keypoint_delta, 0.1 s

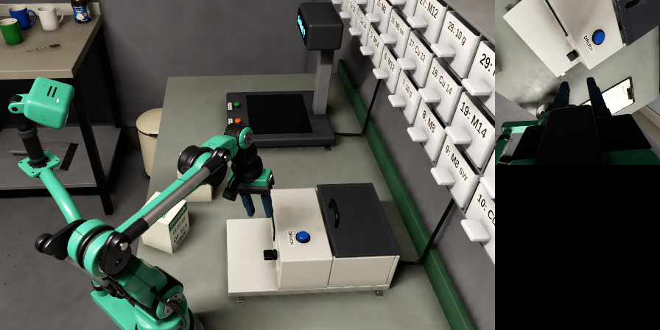R 26 620 615, 23 97 -3, 93 -23 -30, 28. Camera 847, 0 64 77, 100 0 0

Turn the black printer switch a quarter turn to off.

R481542509516500498517493510
